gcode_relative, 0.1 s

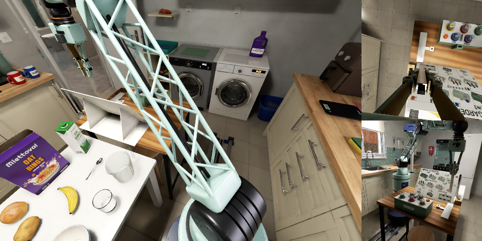R 992 -11 297, 1 1 -100, -90 -43 -1, 21. Base. Camera 39 152 659, 52 -51 -69, -70 -71 0

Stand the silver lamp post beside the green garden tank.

G91 G1 X-15.3 Y-25.5 Z1.4 A0.0 B0.0 C0.0 S11.5
